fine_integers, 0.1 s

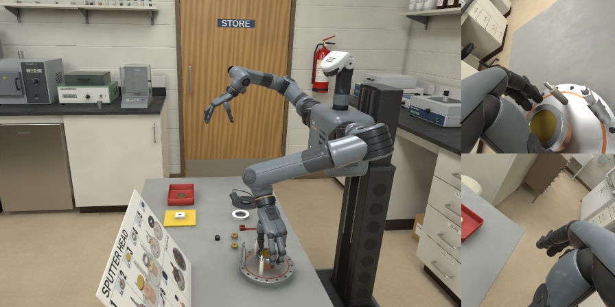R 521 -272 290, 0 -1 -100, 100 0 0, 96, tips 17 -13 122, 29 106 123, 6 107 125, -18 107 121. L 425 468 63, 0 0 -100, 30 -95 0, 71, tips 16 -3 124, 28 -90 125, 6 -90 125, -13 -40 66. Base. Camera 636 1342 681, -10 -94 -33, -99 10 2
52103,-27216,29028,22136,22166,-38,9600,1684,-1271,12193,2906,10597,12349,560,10700,12461,-1797,10679,12108,42544,46810,6258,31015,4784,-42,7051,1640,-333,12357,2752,-9018,12494,560,-9050,12506,-1308,-3992,6626,0,0,0

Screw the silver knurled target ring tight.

52108,-27206,29024,22136,22168,-40,9600,1682,-1267,12195,2905,10593,12351,560,10697,12462,-1797,10676,12109,42561,46810,6237,31015,4798,-37,6123,1640,-833,12357,2752,-8618,12494,560,-8550,12506,-1312,-3991,6635,15,0,-6
